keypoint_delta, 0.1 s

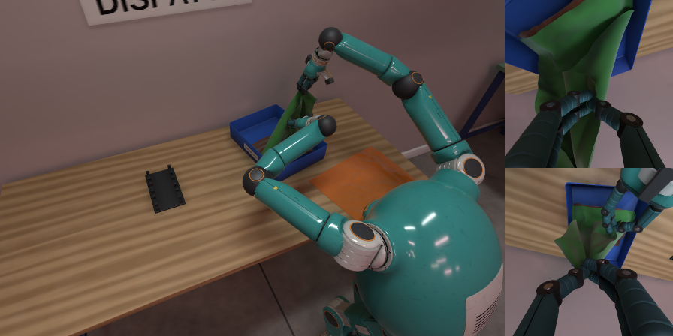R 206 640 1031, -18 94 29, -75 5 -66, 0, tips 0 -5 146, 12 0 145, -12 6 148. L 173 769 980, -32 57 76, -94 -28 -18, 0, tips 0 6 146, 12 -3 146, -12 -3 147. Base. Camera 977, 1 72 69, 100 -1 0

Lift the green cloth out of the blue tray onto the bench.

R502497500498499503499500502t500513494i500495498m500486494 L486484495505507498505510495t500489495i500508496m500509496 B500500500
